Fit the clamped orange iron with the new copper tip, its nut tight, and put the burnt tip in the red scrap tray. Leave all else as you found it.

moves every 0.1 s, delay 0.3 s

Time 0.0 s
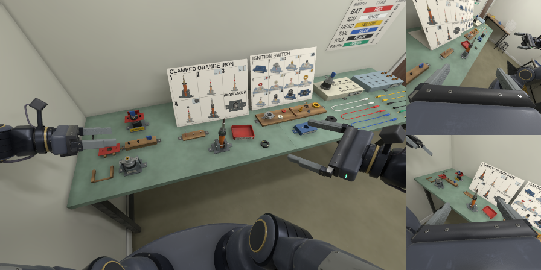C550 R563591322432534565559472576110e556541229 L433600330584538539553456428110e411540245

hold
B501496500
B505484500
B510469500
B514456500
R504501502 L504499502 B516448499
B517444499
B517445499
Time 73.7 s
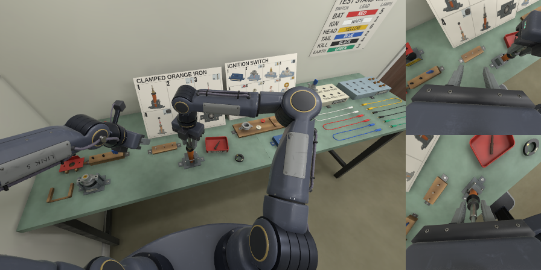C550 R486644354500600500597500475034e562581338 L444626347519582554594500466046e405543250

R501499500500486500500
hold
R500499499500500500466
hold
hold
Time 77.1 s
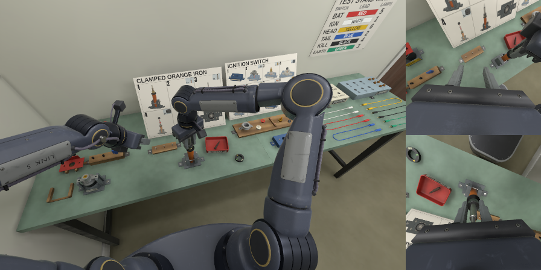C550 R486644354500600500412500452026e556563328 L444626347519582554594500466046e405543250

R501500499500558500500
R501500499500560500500e491490492
R501500499500559500500
R501500499500558500500
R501500499500559500500
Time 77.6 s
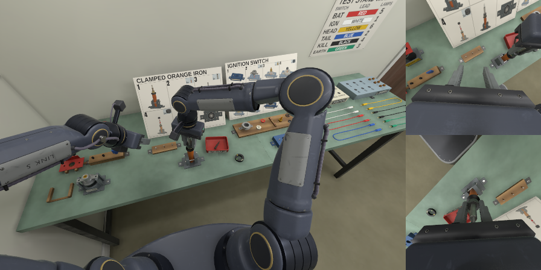C550 R486644354500600500415500552026e552556322 L444626347519582554594500466046e405543250

R501500499500556500510e491493493
R501500499500535500508
R501500499500515500500
hold
hold
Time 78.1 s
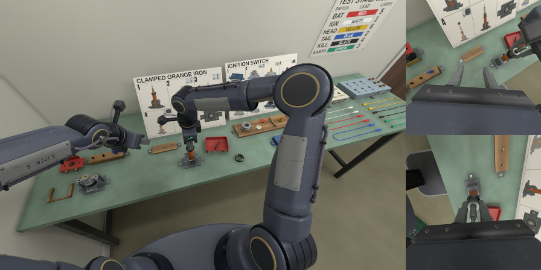C550 R486644354500600500497500600026e548552318 L444626347519582554594500466046e405543250

hold
R500499500500496500500
R500499500500476500500
R501499499500455500500
R501499499500444500500e510510510
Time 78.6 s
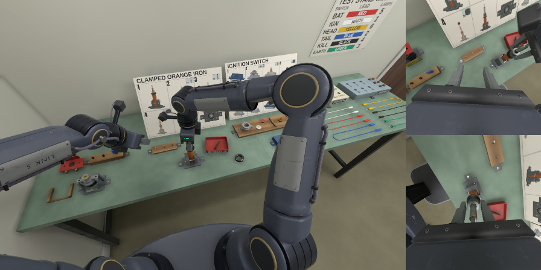C550 R486644354500600500502500600034e547552318 L444626347519582554594500466046e405543250

R501499499500443500500
R500499500500442500500
R500500499500442500500e509512511
R500500499500441500500
R501500499500441500500
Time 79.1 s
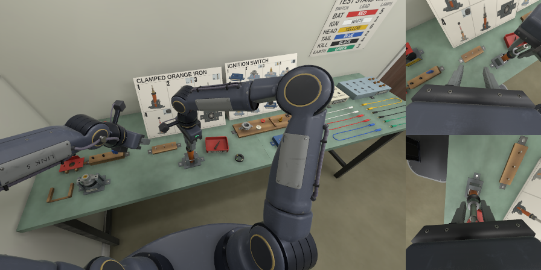C550 R486644354500600500428500570034e551556322 L444626347519582554594500466046e405543250

R501499499500442500500e508513510
R501499499500441500500
R500499499500442500500
R500500499500442500500e506515511
R500500499500441500500
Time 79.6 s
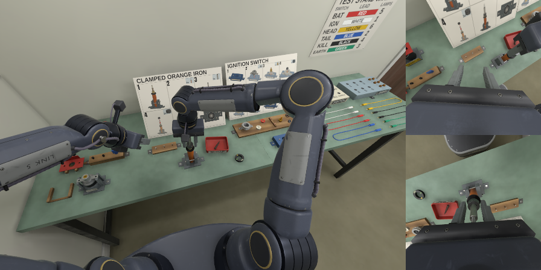C550 R486644354500600500404500472034e556563327 L444626347519582554594500466046e405543250

R501500499500441500500
R500499499500440500500e506516510
R501499499500441500500
R500500499500442500500
R500500499500443500500e504516509
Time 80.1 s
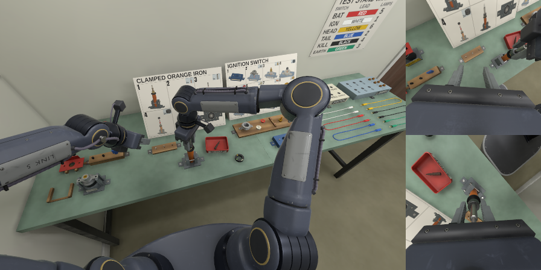C550 R486644354500600500476500403034e560570332 L444626347519582554594500466046e405543250

R500500499500442500500
R501499500500441500500e504517508
R500499499501441500500
R501500499500442500500e503516507
R500499499500440500500
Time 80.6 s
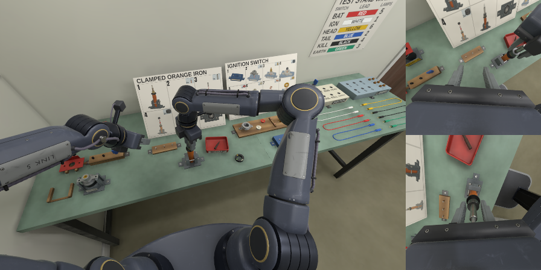C550 R486644354500600499572500430034e562578336 L444626347519582554594500466046e405543250

R500500499500445500500e502515507
R500499499500465500500
hold
hold
R501500499501500500466
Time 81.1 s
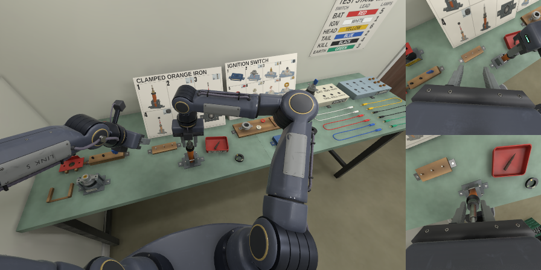C550 R486644354500600500597500522034e563585340 L444626347519582554594500466046e405543250

hold
hold
R500499499
hold
hold
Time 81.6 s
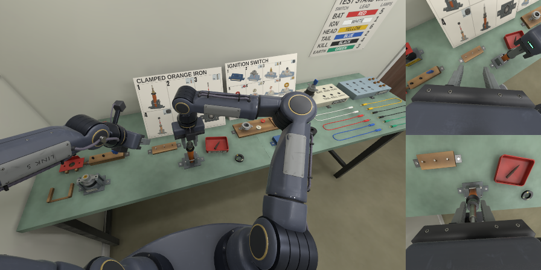C550 R486644354500600500596500527029e563585340 L444626347519582554594500466046e405543250

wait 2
R501499500500523500500
R501499499500547500500e499491496
R501499500500558500500
R501499499500560500500
R501499500500558500500e497485493
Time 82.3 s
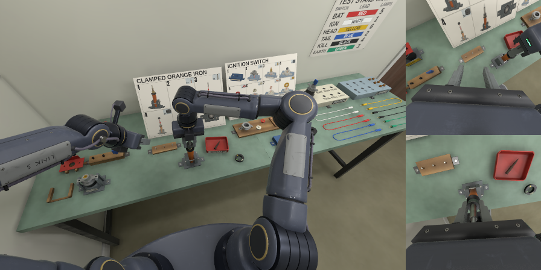C550 R486644354500600500600500498026e563582339 L444626347519582554594500466046e405543250

R501499499500558500500
R501499499500559500500e497486493
R501499499500560500500
R501499499500558500500e495486493
R501499499500558500500
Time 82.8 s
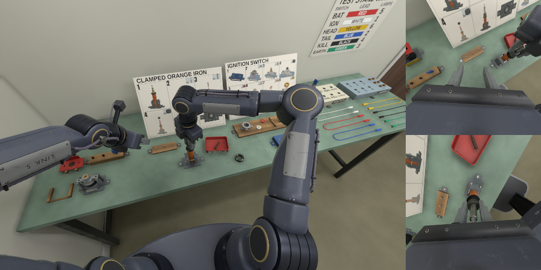C550 R486644354500600500547500412026e561575335 L444626347519582554594500466046e405543250

R501499499500559500500e494487492
R501499499500559500500
R501499499500559500500
R501499499500558500500e493487492
R501499499500559500500
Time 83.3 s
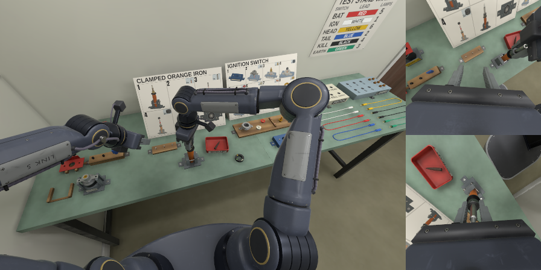C550 R486644354500600500447500415026e558567330 L444626347519582554594500466046e405543250

R501499499500558500500
R501499499500558500500e492489492
R501499499500560500500
R501499499500559500500
R501499499500558500500e491491491
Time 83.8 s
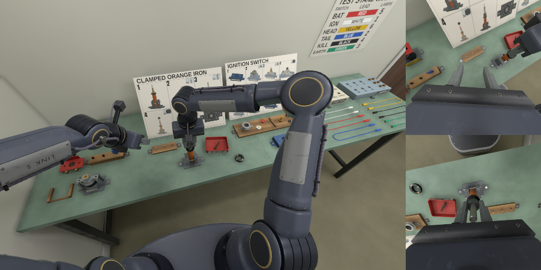C550 R486644354500600500400500502026e555560326 L444626347519582554594500466046e405543250

R501499499500559500500
R501499499500559500500
R501499499500559500500
R501499499500556500510e491492493
R501499499500536500508
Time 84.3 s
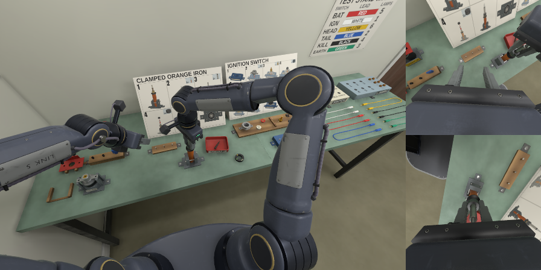C550 R486644354500600500451500587026e550554321 L444625347519582554594500466046e405543250

R501499499500515500500
hold
hold
hold
R500499500500496500500
